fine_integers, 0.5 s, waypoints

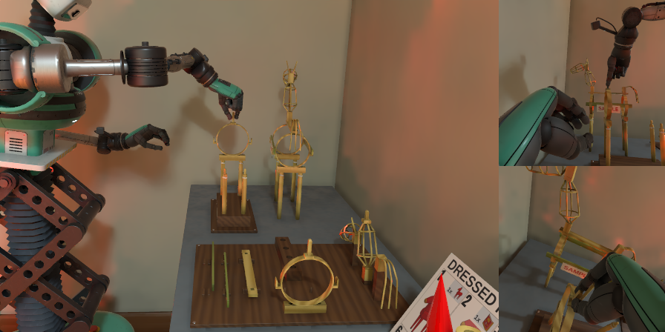R 556 197 312, 15 23 -96, 98 -16 12, 0, tips 14 34 124, 17 55 126, 6 43 64, -10 41 57, -21 39 53. L 314 271 196, 79 -50 -35, -57 -38 -73, 13, tips 15 -33 124, 21 -61 125, 4 -61 125, -12 -62 122, -28 -63 109. Base. Camera 479 -1209 524, 9 96 -26, 100 -9 4
55588,19745,31208,-22951,-19886,-4185,0,1417,3442,12429,1660,5489,12621,616,4347,6384,-951,4114,5690,-2119,3933,5346,31375,27118,19561,-18144,16299,-16655,1326,1529,-3279,12419,2095,-6098,12537,409,-6111,12514,-1246,-6160,12180,-2773,-6341,10929,0,0,0

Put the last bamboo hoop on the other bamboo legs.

57070,13597,34208,-22812,-19968,-4228,1693,1445,2365,12419,1464,6907,12518,616,4347,6784,-953,4014,6090,-2133,3930,5554,31319,27053,19626,-18144,16299,-16654,1342,1540,-3246,12427,2093,-6104,12536,411,-5993,12499,-1245,-6090,12180,-2768,-6337,10931,-17,28,1
